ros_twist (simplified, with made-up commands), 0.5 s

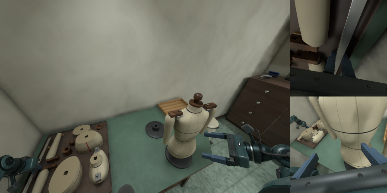R 320 -315 987, 57 71 -42, 75 -66 -9, 110. L 461 556 745, 33 7 -94, -21 98 0, 15. Base. Head -9 33. Camera 117 -14 1394, 83 -13 -54, -16 -99 0

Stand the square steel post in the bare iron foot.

right_twist: {linear: {x: 0.000, y: 0.000, z: 0.000}, angular: {x: 0.00, y: 0.00, z: 0.00}}
right_gripper: {position: 0.110}
left_twist: {linear: {x: -0.050, y: -0.038, z: 0.151}, angular: {x: 0.00, y: 0.00, z: 0.00}}
left_gripper: {position: 0.000}
cmd_vel: {linear: {x: 0.000, y: 0.000}, angular: {z: 0.000}}
head: {pan: 0.00, tilt: 0.00}
